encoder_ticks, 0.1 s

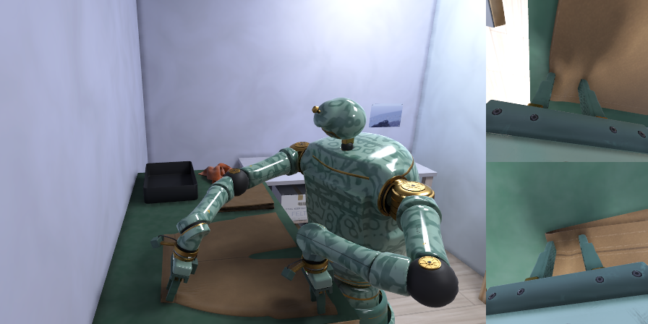R joints 96 -1 -92 44 -138 89 -140, 705 -47 18, 33 -10 -94, -30 -95 0, 39. L joints 97 49 -98 133 -128 105 -147, 357 184 15, -13 4 -99, -31 -95 1, 39. Torso joints 213. Base. Camera 924 783 677, -45 -84 -30, -88 47 1
3145,2040,1003,2548,475,3057,456,39,3152,2604,936,3559,595,3241,375,39,213,0,0,2048

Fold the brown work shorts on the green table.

3142,2052,1001,2566,471,3055,465,34,3149,2593,935,3554,596,3243,380,33,213,0,0,2048
